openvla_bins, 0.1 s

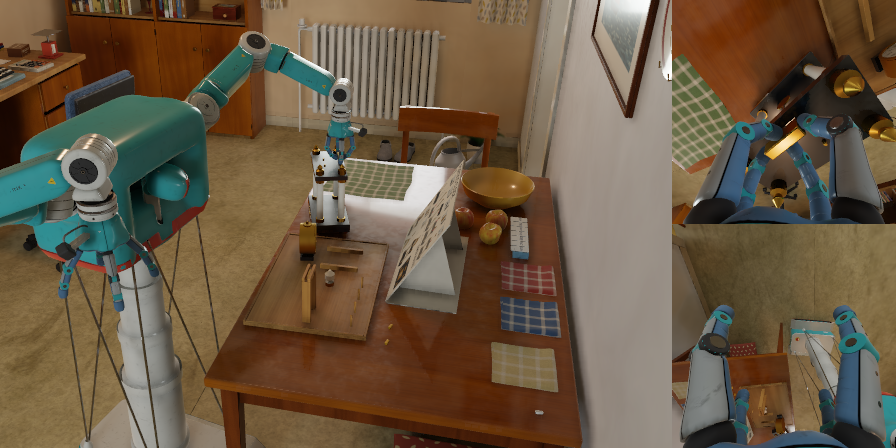R -372 94 1145, -2 87 48, -45 -44 78, 126, tips 0 -73 123, 72 0 123, 0 72 123, -72 0 123. L 12 -212 2210, -3 88 48, 10 48 -87, 43, tips 0 28 123, 11 0 119, 0 -28 123, -11 0 119. Base. Camera 1847, 2 -88 -48

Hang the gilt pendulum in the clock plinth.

128 128 128 128 128 128 255 128 128 128 128 128 128 128 128 128 128 128 128 127 130 129 128 128 128 56 128 128 128 128 128 128 128 128 128 128 128 128 128 128 128
